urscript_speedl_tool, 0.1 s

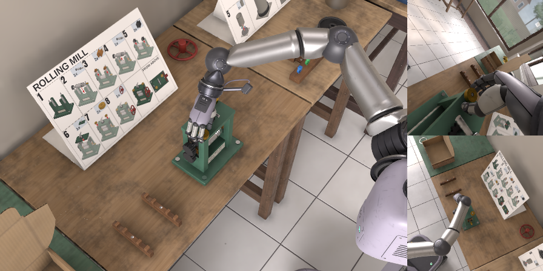R 4 1049 777, 1 100 1, -50 2 -87, 35, tips 12 16 104, 18 63 106, 4 63 105, -11 63 102. Base. Camera 1241, 0 81 59, 100 0 0

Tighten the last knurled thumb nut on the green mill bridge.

speedl(in_tool([0.000, 0.000, 0.000, -0.02, 0.00, -1.79]), a=5)
rq_move(145)
set_thumb([0.000, 0.000, 0.000])
set_index([0.000, 0.000, 0.000])
set_middle([0.000, 0.000, 0.000])
set_ring([0.000, 0.000, 0.000])
set_base([0.000, 0.000, 0.00])
